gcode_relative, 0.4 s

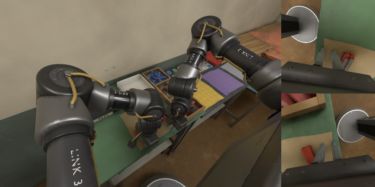R 340 -164 14, 0 -1 -100, -100 9 0, 21. L 356 -5 15, 0 0 -100, 100 -9 0, 22. Base. Camera 198 175 615, 52 -43 -74, -60 -80 5

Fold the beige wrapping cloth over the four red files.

T1 G91 G1 X0.2 Y0.0 Z-4.1
T2 G91 G1 X0.0 Y-0.2 Z-4.2 A0.0 B0.0 C0.0 S19.0
